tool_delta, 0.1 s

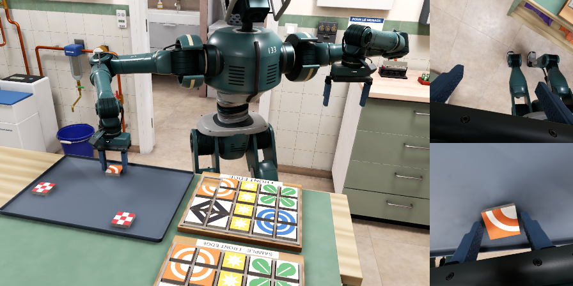R -312 616 1003, -1 100 0, -100 -1 10, 58. L 428 396 1078, 0 100 0, -100 0 -5, 110. Base. Camera 640, 1 46 89, 100 -3 0

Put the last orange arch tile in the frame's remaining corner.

R500500503 L500500500 B500500500
